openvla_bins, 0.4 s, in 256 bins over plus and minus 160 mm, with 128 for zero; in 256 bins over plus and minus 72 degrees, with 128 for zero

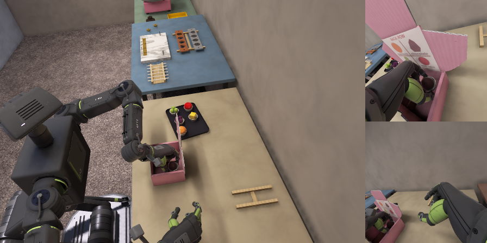R 11 257 749, 3 -26 96, 93 -34 -12, 24, tips 15 20 124, 15 74 125, 6 44 74, -10 40 66, -21 39 59. L -42 184 1052, 29 72 62, -63 64 -45, 27, tips 15 -18 124, 16 -75 125, 6 -44 67, -10 -42 59, -22 -40 54. Base. Camera 923, -8 -71 -69

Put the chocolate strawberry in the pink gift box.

128 128 128 128 128 128 65 128 128 128 128 128 128 128 128 128 128 128 128 128 128 128 130 148 146 128 130 130 31 128 128 128 128 128 128 128 128 128 128 128 128 128 128 128 128 128 128
